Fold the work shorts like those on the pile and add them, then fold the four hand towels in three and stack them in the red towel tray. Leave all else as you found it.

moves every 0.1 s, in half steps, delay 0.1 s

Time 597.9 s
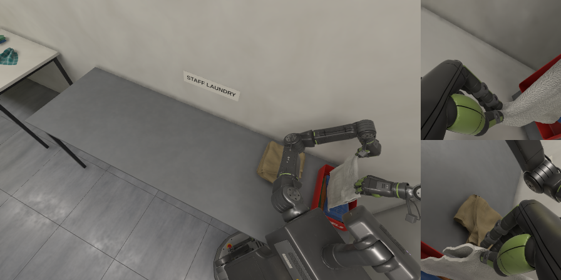C557 R678712317509598519411499545000t513536625i520551625m501551627r488547622l473549610e701672226 L700712365509598519408501539000t515465625i521451625m507451626r488453622l472451610e615708377

hold
hold
hold
R493500496500502500500 L495500497
R488502496500504500500 L493502496500502500500
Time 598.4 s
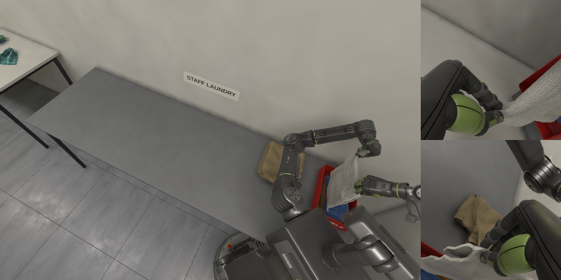C557 R677712317509598519411499545000t513536625i520551625m501551627r488547622l473549610e701672226 L700712365509598519408501539000t515465625i521451625m507451626r488453622l472451610e615708377

R485502499500506500500 L493502496500504500500
R484502501500506500500 L496502496502506501500
R487504500500506500500 L496504496
R492504498 L497504496500504500500
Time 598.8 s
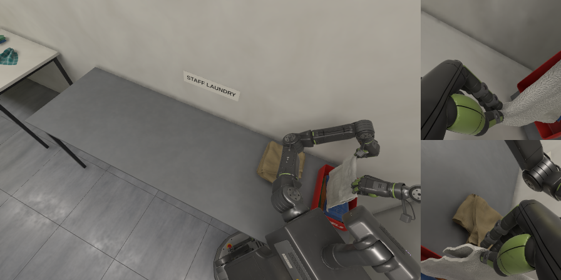C557 R675713318509598518413499549000t513536625i520551625m501551627r488547622l473549610e701672226 L699713364509598519409500542000t515465625i521451625m507451626r488453622l472451610e614709378

hold
R502500496 L502498496
R525508486 L523506485
R549516473 L549516473
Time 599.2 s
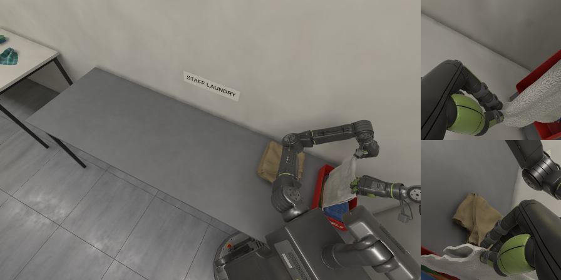C557 R676714317510598518413499549000t513536625i520551625m501551627r488547622l473549610e701673225 L701714364510598519410501543000t515465625i521451625m507451626r488453622l472451610e616710377

R562522466e514520471 L564522467
R564524467 L564522467
R560524470 L557524471501498498500
R556528472501498498500 L553528475
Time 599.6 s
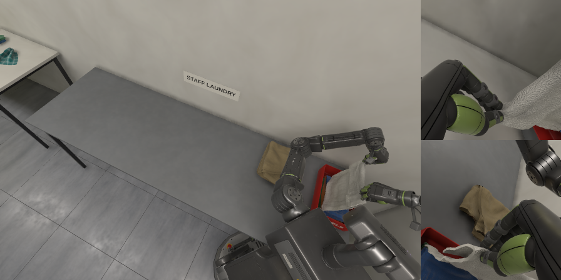C557 R690720310509598518413499549000t513536625i520551625m501551627r488547622l473549610e705678218 L715720357509598519410500543000t515465625i521451625m507451626r488453622l472451610e626711371

R556534474 L552534477500498500500
R556542474 L553542475500498500500
R554552473e508532488 L553552475
R550558476e506532492 L549560478
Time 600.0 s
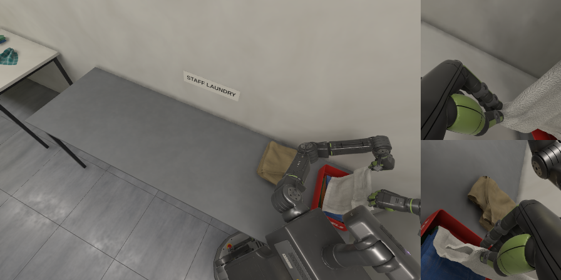C557 R701728306509598519413499549000t513536625i520551625m501551627r488547622l473549610e706683215 L725728353509598519409500542000t515465625i521451625m507451626r488453622l472451610e632712367

R547564479e506536496 L544564480
R540566482 L540566482
R533568483 L533568483
R528566485 L527564487
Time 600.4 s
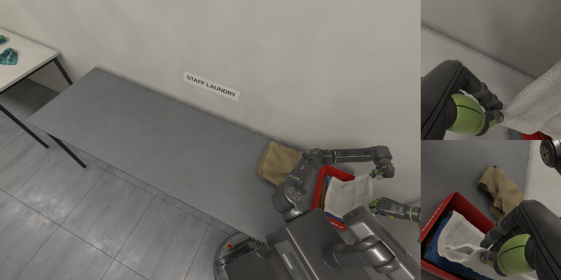C557 R712745301509598518413499549000t513536625i520551625m501551627r488547622l473549610e708693213 L736745349509598519409500542000t515465625i521451625m507451626r488453622l472451610e639719359

R519554489 L518552491
R510538494e500518509 L512538495
R504524497 L504524497
R501514498 L501514498
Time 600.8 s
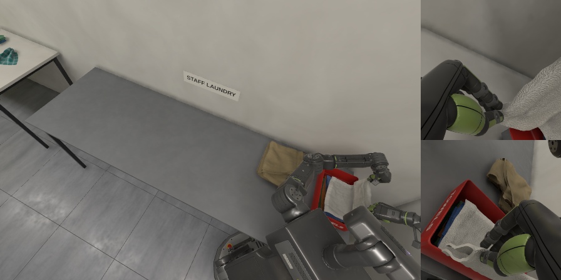C557 R716755300509598518413499549000t513536625i520551625m501551627r488547622l473549610e708698213 L739755348509598519409500542000t515465625i521451625m507451626r488453622l472451610e640723356

hold
hold
hold
hold
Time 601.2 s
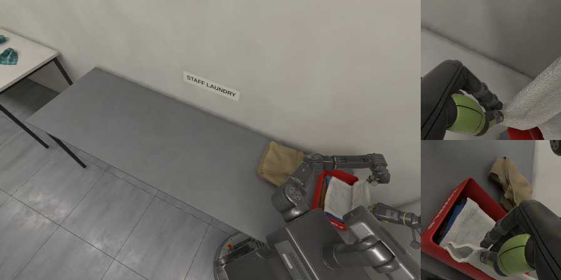C557 R716756300510598518413499549000t513536625i520551625m501551627r488547622l473549610e708699213 L739756348509598519409500542000t515465625i521451625m507451626r488453622l472451610e640723356

hold
R496496500 L497498501
hold
hold
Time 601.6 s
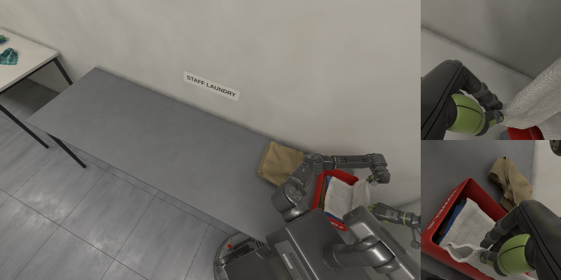C557 R716756300510598518413499549000t513536625i520551625m501551627r488547622l473549610e708699213 L739756348509598519409500542000t515465625i521451625m507451626r488453622l472451610e640723356

R498498499
L496496498
hold
R496498498 L496498498
R489504504500498500500 L487502503
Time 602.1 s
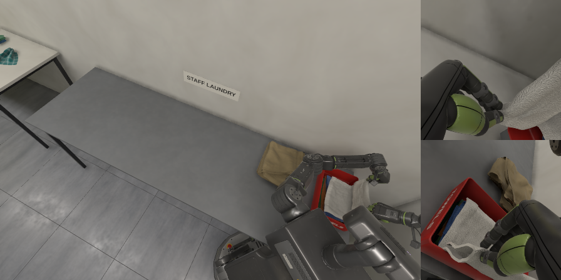C557 R716756300510598518413499549000t513536625i520551625m501551627r488547622l473549610e708699214 L739756348509598519409500542000t515465625i521451625m507451626r488453622l472451610e640723356

R479510510 L479506507
R467516517 L469514513
R457520519 L459520520
R451524522 L451524522
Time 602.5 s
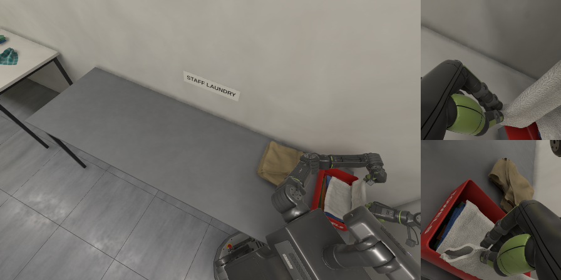C557 R712758303509598518412499548000t513536625i520551625m501551627r488547622l473549610e708700215 L735758350509598519409500542000t515465625i521451625m507451626r488453622l472451610e636725359

R448526523 L448526523
R448532523501500503500e495514522 L450532524499500502500e456514525
R448538523499502506500 L453538523497502505500
R453542521499504506500 L458542521497502505500
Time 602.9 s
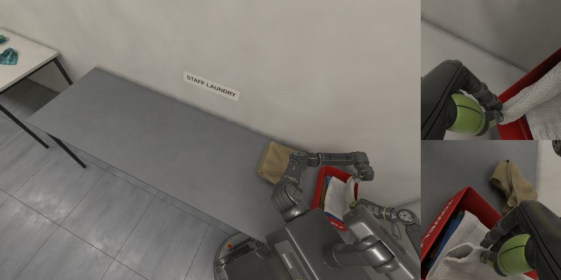C557 R700766309508598518412498548000t513536625i520551625m501551627r488547622l473549610e707704220 L723765356508598518409500542000t515465625i521451625m507451626r488453622l472451610e624731366

R456544520499502506500 L460544518499502506500
R460540518499502506500 L462540517499502506500
R461536516499502506500 L465536516498502508500
R463532515499502506500 L468532515498502508500
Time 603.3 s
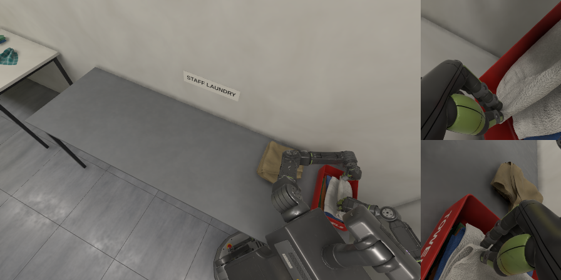C557 R690775314504599517413495550000t513536625i520551625m501551627r488547622l473549610e705710225 L715775360504599517410496543000t515465625i521451625m507451626r488453622l472451610e617734368

R465530516499502506500e489520526 L470530512498502508500
R470526514498502508500 L471526512498502508500
R477518511500500509500m504487493 L477518511500500509500
R479512505503500508500 L481514506501500507500
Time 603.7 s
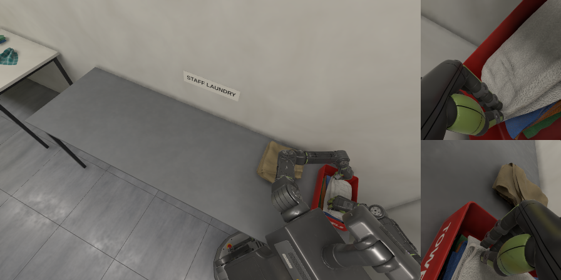C557 R683782317498599515414491551000t513536625i520551625m501551627r488547622l473549610e703715229 L708782364498599515411492545000t515465625i521451625m507451626r488453622l472451610e614735369

R485510504 L485510504502500505500
R488506501501500503500 L487506503
R491504500 L493502501502500501500
hold
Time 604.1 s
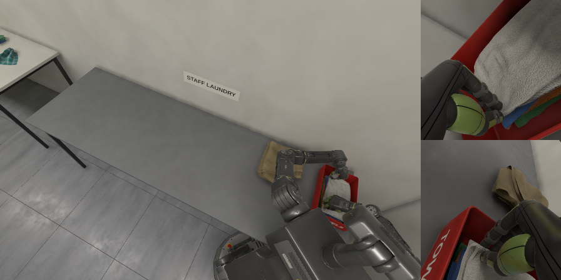C557 R680784319495599516415487551000t513536625i520551625m501551627r488547622l473549610e702717230 L705784365495599516411488545000t515465625i521451625m507451626r488453622l472451610e612735370

hold
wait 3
R500498496
hold
hold
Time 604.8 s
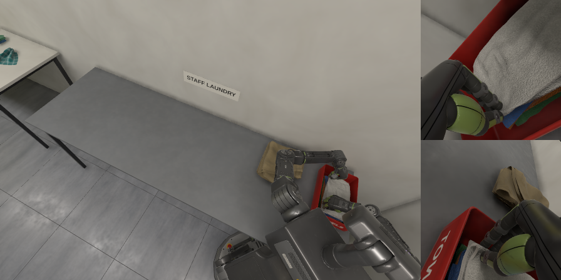C557 R680784319495599516415487551000t513536625i520551625m501551627r488547622l473549610e702717230 L705784365495599516411488545000t515465625i521451625m507451626r488453622l472451610e612735370

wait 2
Rt506532486i499485493m504489494r500502500l500501500 L500498496t504466485i498515493m498509495r500499500l500498500
R499496497501500498500t504518493i500496497m503497496r499508500l499507501 Lt502481493i499503498m498500498r499492501l499494500
Rt502500499i499509500m501508498r500513501l499513500 Lt500499498i500490500m498490500r500488501l499486500
Rt500494500i496513501m500509498r500514500l499514500 Lt500506499i500487500m499489500r500486500l501488500
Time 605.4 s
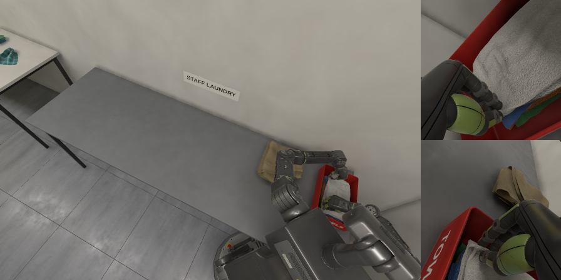C557 R680784319495599516415488550001t514537625i524552625m504554627r487551622l472553610e702717230 L706784365495599516411488545000t515464625i521448626m505449625r487449622l472448609e613735369

Rt501491500i498512500m500511498l500508499 Lt500508500i500487500m499487500l501491500
Rt501491500m501507499r500506499l501506499 Lt500508501i500492500r500494499l501494500
Rt500497500i500502500m500503500 Lt500503501i500498500m500496500
hold
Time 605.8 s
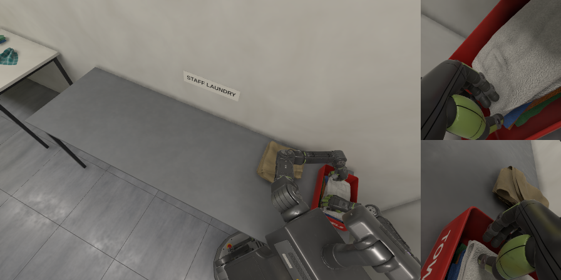C557 R680784319495599516415488550021t515529624i521565625m504565625r488563622l472564609e702717230 L705784365495599516411488545020t515470624i521435626m504436625r487437621l472436610e613735370

R498496499t500501500 L498494499t500499500m500501500
R496492498m500499500 L498490499
R496484500 L496484498
R496478500 L494478499
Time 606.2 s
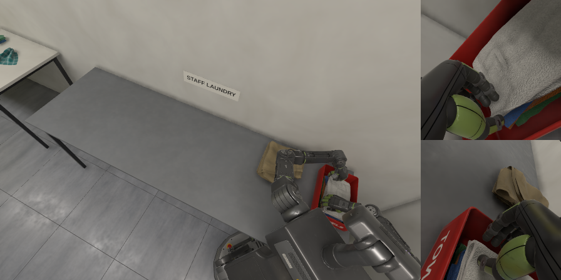C557 R680784319495599516415488550019t515530624i521564626m504564625r487564621l473566609e702717230 L705784365495599516411488545019t515470625i521436626m504436625r487436621l472434610e613735370

R491472500 L491472500
R488468501 L487466503
R485460504498500499500e503470508 L485460504499500497500
R484456505497500496500e502464514 L481456506
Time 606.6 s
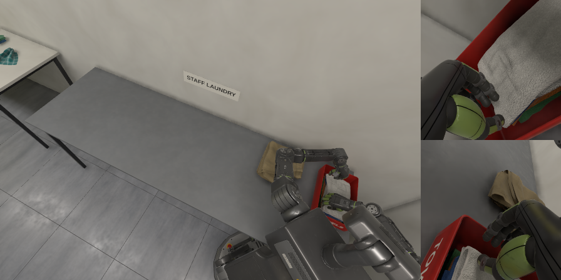C557 R678778319496599516415488550019t515530624i521564626m504564625r487564621l473566609e703714230 L704778365495599516411488545019t515470625i521436626m504436625r487436621l472434610e611733371

R479450505498500495500e502458514 L479452505498500495500
R479448505496500494500 L481446506497500492500
R481448506496500494500 L482446504496500494500
R484448505498500495500 L485448504496500496500
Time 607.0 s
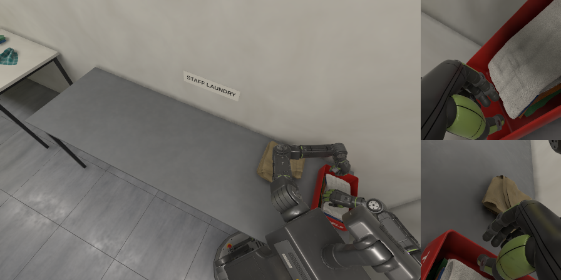C557 R674767321500599514414493551019t515530624i521564626m504564625r487564621l473566609e703702233 L700767368500599515411494545019t515470625i521436626m504436625r487436621l472434610e605729375

R490456502498500495500 L490458502497500496500
R494466499 L494466499499500497500
R496482498 L496480498
R497492496
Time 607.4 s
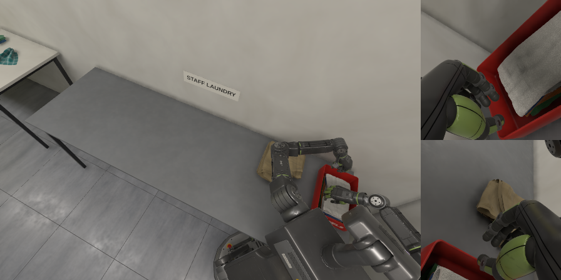C557 R673759322503599513414496551019t515530624i521564626m504564625r487564621l473566609e703697234 L698759368503599513411497545019t515470625i521436626m504436625r487436621l472434610e604727376

L499498497
R499498497
R499498497t500494500i500506500m500506500r500506500l500507500 L497496496t500505500i500495500m500495500r500494500l500494500
R497490492t500482500i500518499m500514500r500514500l499517501 L495488493t500517500i500483500m500487500r500482500l500485500
R498478486t500471500i500529499m500527500r500529500l498526499 L493478487t500528500i500475500m500474500r500475501l499477499
